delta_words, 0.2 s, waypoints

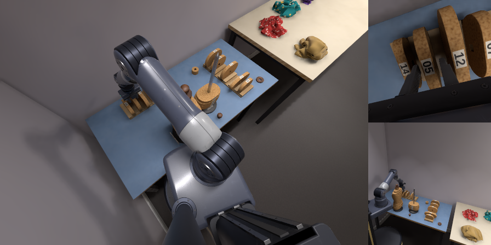R -314 781 529, -11 98 14, 77 0 63, 39. Base. Camera 876, 0 91 42, 100 0 0

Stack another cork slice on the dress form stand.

R away 1 close 39 B500500500
